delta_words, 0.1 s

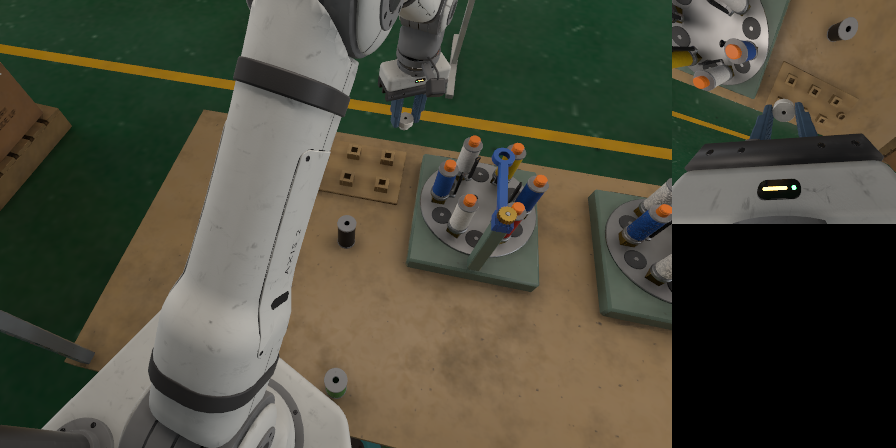R 130 562 570, 0 100 0, -96 0 -29, 31. Base. Camera 1605, -1 86 51, 100 1 0

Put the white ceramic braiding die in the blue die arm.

R right 59 up 28 near 24 tipaway 0 close 31 B500500500
